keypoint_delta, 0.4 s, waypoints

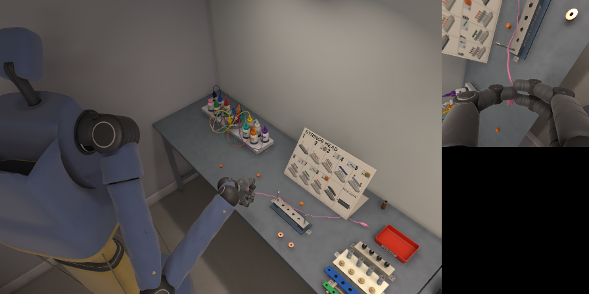R 22 1247 922, 41 81 42, -42 57 -70, 0, tips 0 -8 158, 15 5 159, -15 9 162. Base. Camera 1402, -7 70 71, 99 10 0

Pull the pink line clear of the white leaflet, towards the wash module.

R515543519455533470454524465t500519486i500484490m500480486 B500500500
